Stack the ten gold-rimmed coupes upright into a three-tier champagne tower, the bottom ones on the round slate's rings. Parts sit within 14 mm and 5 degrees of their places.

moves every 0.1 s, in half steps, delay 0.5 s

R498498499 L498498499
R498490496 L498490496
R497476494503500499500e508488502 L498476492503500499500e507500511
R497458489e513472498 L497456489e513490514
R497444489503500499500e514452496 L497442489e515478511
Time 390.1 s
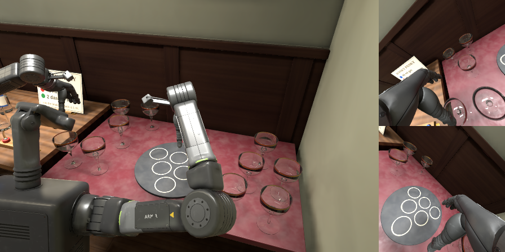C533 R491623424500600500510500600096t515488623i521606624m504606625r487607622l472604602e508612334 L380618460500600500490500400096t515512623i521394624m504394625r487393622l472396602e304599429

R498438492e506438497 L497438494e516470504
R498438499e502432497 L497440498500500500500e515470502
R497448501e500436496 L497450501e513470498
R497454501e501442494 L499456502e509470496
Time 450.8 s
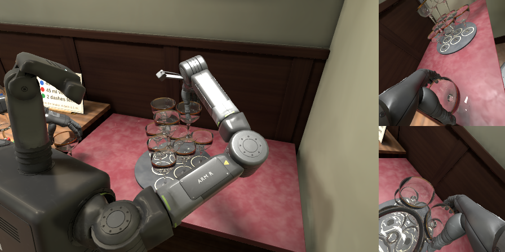C533 R496615454500600500497500600093t515487623i521595625m504596625r488592622l473589609e532598367 L368654456500600500407500462093t515509624i521401625m504402625r487400621l472402606e289602396

R502492497t499489493i500517495m500514497r500516497l499514493 Lt500487503i499512500m500507499r500505500l500503501
R502482497t500492494i500514495m500512496r500516496l500516492 Lt500488503i499510501
R502466497t500498498i500507497 Lm500506500r500502500
R501456494t500503502
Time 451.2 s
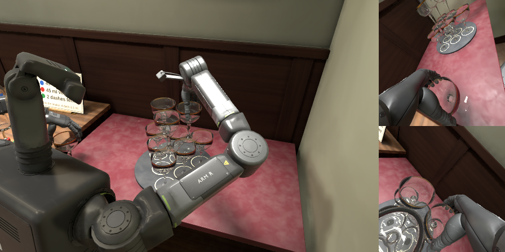C533 R496615454500600500497500600096t516486622i521598624m504598625r488594622l473590609e532599367 L368654456500600500407500462094t515511623i521402625m504403626r487407622l472406607e289602396

R514452483t498505503i500499500l499504497 L501494498
R529456468t500504502r500501500l499504497 L503486499
R551464446t502502500e526488455 L514472496
R565470431t501500500e535496439 L528458495
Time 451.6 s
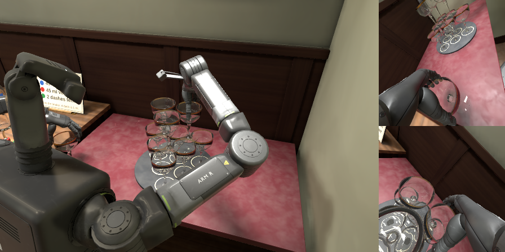C533 R496614454500600500497500600096t515476617i521612621m504610623r487609619l473601604e532598367 L368654456499600500407499462091t515511623i521405625m504405625r487408622l472409608e289602396

R577482417l499504497e541504424 L542444494
R582492413e541514415 L553434496
R584502410 L562426496
R584504410 L569418496
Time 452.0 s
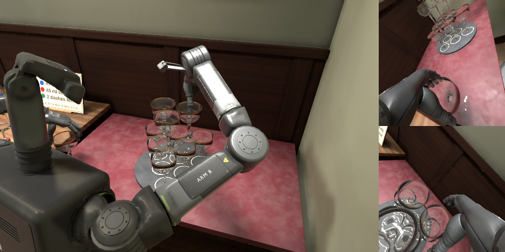C533 R498606452500600500497500600096t514481619i521613620m504613622r487613618l473607600e532595366 L368654456499600500407499462092t515511623i521405625m504404625r487408622l472409609e289602396

R583508407 L576410495
R582510409 L579406494
R581510410 L580406493e588518617
R577510417 L579406490
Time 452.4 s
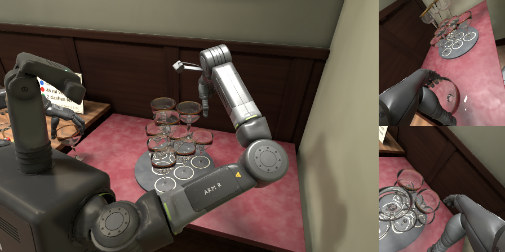C533 R512602437500600500497500600096t515481619i521613620m504613622r487614618l472609599e540595351 L375644455499600500407499462092t515511623i521405625m504404625r487408622l472409609e290605402

R563508430 L579406490
R547506446 L579408490
R531504465e499500465 L579410490
R520500477e499498474 L583410487t499487503i500507500m500505500r501502500
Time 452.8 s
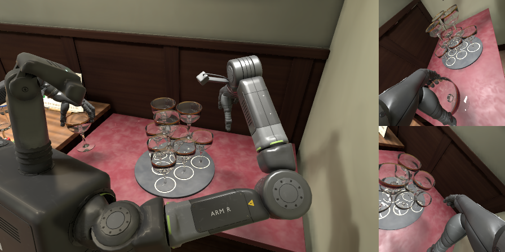C533 R529604420500600501497499600096t515481619i521613620m504613622r487614618l472609599e546601333 L389628455499600500407500462092t515511623i521405625m504404625r487408622l472409609e301612423

R507498488e499498493 L584412486
R501498494e501502503 L585414484
Re500500500 L588416483
L590422484
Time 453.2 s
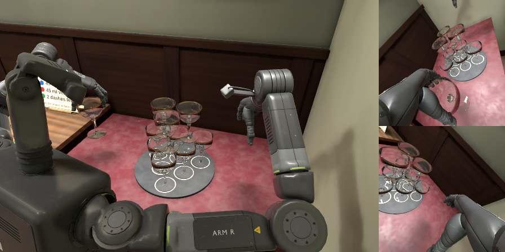C533 R542606406500600500497500600096t515481619i521613620m504613622r487614618l472609599e547604320 L405609453499600500407499462092t515511623i521405625m504404625r487408622l472409609e322609443

L594428484
L597438486501500498500
L603448489
L605460493e592452476
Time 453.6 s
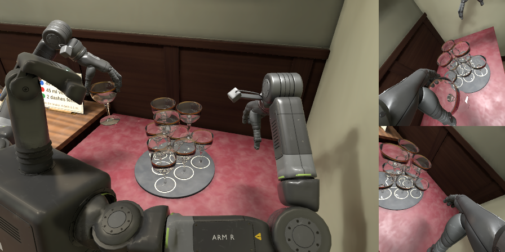C533 R545607403500600500497500600096t515481619i521613620m504613622r487614618l472609599e547604317 L422592451499600500407499462092t515511623i521405625m504404625r487408622l472409609e344597451

L605476498
L605486502
L601494505
L592498504
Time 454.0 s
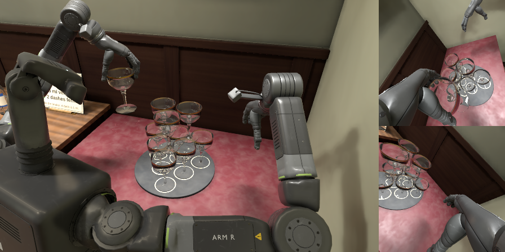C533 R545607403500600500497500600096t515481619i521613620m504613622r487614618l472609599e547604316 L441578449499600500407499462092t515511623i521405625m504404625r488408621l472409609e364584451

L576500504
L557502505
L536500505
L521500503
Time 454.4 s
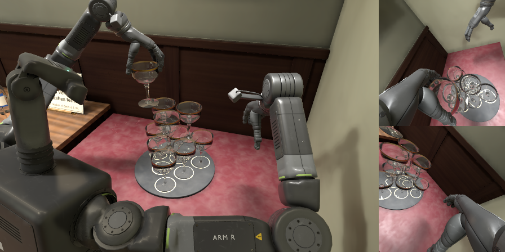C533 R545607403500600500497500600096t515481619i521613620m504613622r487614618l472609599e547604317 L463573448499600500407499462092t515511623i521405625m504404625r488408621l472409609e383577446

L509498500
hold
Lt499488503i499507501
hold
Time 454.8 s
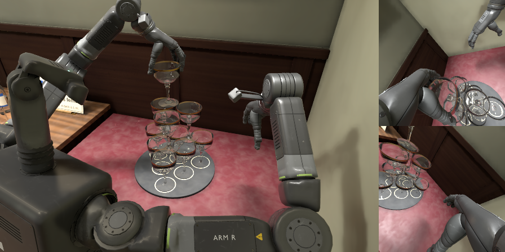C533 R545607403500600500497500600096t515481619i521613620m504613622r487614618l472609599e547604317 L479573449499600500407499463092t515511623i521405625m504404625r488408621l472409609e396574441

hold
hold
hold
R495498501 L493498501
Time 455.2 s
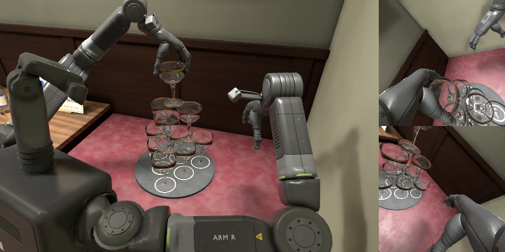C533 R545607403500600500497500600096t515481619i521613620m504613622r487614618l472609599e547604317 L483574450499600500407500462092t515511623i521405625m504404625r488408621l472409609e399574439

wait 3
L497496498
hold
L497500498
L495506497
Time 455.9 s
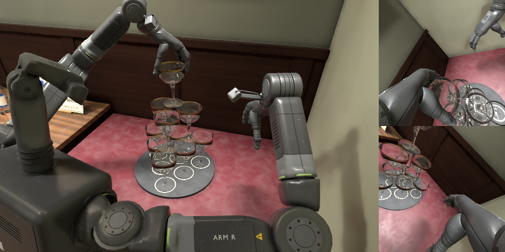C533 R544607403500600500497500600096t515481619i521613620m504613622r487614618l472609599e547604317 L482574450500600500407500462093t515512623i521405625m504404625r488408621l472409609e399574440

L494514499
L496516500t500488503
L496516500
L497512498
L497508498
L497502498
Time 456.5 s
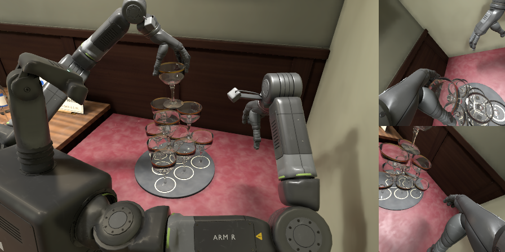C533 R544607403500600500497500600096t515481619i521613620m504613622r487614618l472609599e547604317 L482575450500600500407500462093t515512623i521405625m504404625r488408621l472409609e398575440

L496502500t500494502i500504501m500502501r500501500
Lt499500500i500501500m500501500r500500501
L497500498t500501500i500499500m500499500r500499500l500499500
Lt500500499i500498500m500498500r500498500l500498499
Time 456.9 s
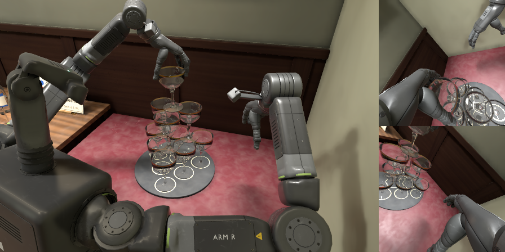C533 R544607403500600500497500600096t515481619i521613620m504613622r487614618l472609599e547604317 L482579450500600500407500462092t515512623i521405625m504404625r488408621l472409609e397577442

L498500499t500502499i500498500m500498500r500497500l500498499
Lt500502498i500498500m500497500r500497500l500497499
L496494500t500508496i500492500m500488498r500491500l500490496
L497488498t500509495i500482494m500486496r500482496l499484492
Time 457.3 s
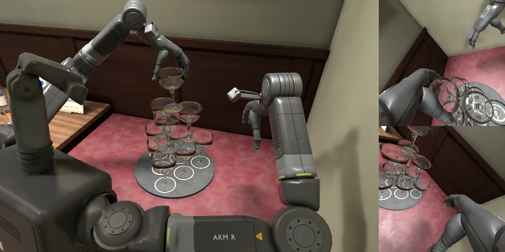C533 R544607403500600500497500600096t515481619i521613620m504613622r487614618l472609599e547604317 L482579450500600500407500462096t515514622i521404625m504404625r487407622l472409609e397578443

L497474498t500506497i500484494l500484491
L497462498t500501499i500494497e506472481
L486454501t500497501i500501500
L467452502t500496502i500503501
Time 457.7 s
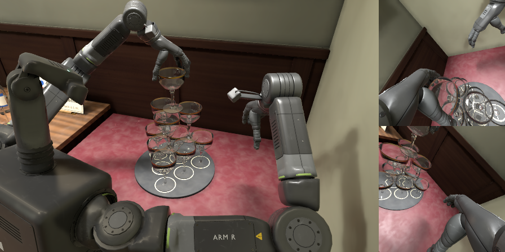C533 R544607403500600500497500600096t515481619i521613620m504613622r487614618l472609599e547604317 L482580450500600500407500462096t515516621i521401625m504400625r487404622l472407608e397578443

L443458502
L422468504e441488515
L400480505e415492523
L384490505e405504529
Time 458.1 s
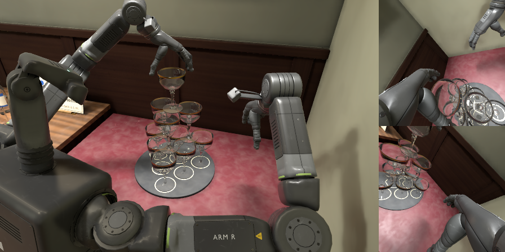C533 R544607403500600500497500600096t515481619i521613620m504613622r487614618l472609599e547604317 L482575450500600500407500462096t516523617i521385620m504387622r487387618l472391599e398575441

L379498502e403520530
L376504503e402528527
L381510503e406528520
L385512504e405528513
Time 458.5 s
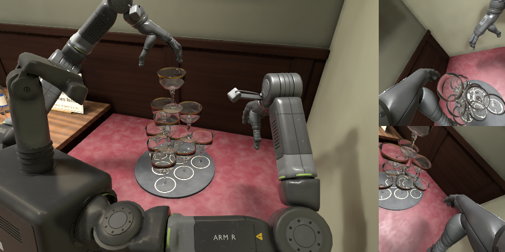C533 R544607403499600500497500600096t515481619i521613620m504613622r487614618l472609599e547604317 L471568450500600500407500462096t515519619i521387620m504387622r487387618l472390599e392571441

L400512503e411518502
L421510501e424512496
L444508501
L465504501
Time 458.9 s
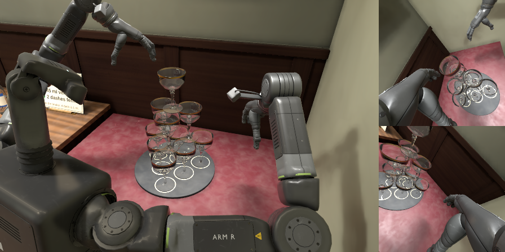C533 R544607403500600500497500600096t515481619i521613620m504613622r487614618l472609599e547604317 L447568451500600501407500462096t515519619i521387620m504387622r487387618l472390599e372574446

L481500501
R498498499
L497498498
L497498498
